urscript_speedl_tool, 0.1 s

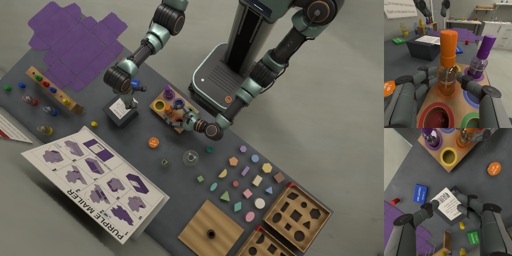R -253 1128 322, 0 100 0, 11 0 -99, 33, tips 0 -26 145, 12 25 146, -12 25 147. L -94 1223 281, -82 35 45, 48 2 88, 30, tips 0 22 145, 12 -26 147, -12 -25 147. Base. Camera 1303, 0 99 17, 100 0 0

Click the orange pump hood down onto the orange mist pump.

speedl(in_tool([0.000, 0.000, 0.000, 0.00, 0.00, 0.00]), a=5) # right
rq_move(188) # right
set_thumb([0.000, 0.000, 0.000]) # right
set_index([0.000, 0.000, 0.000]) # right
set_middle([0.000, 0.000, 0.000]) # right
speedl(in_tool([-0.023, -0.001, 0.008, 0.00, 0.00, 0.00]), a=5) # left
rq_move(223) # left
set_thumb([0.000, 0.000, 0.000]) # left
set_index([0.000, 0.000, 0.000]) # left
set_middle([0.000, 0.000, 0.000]) # left
set_base([0.000, 0.000, 0.00])
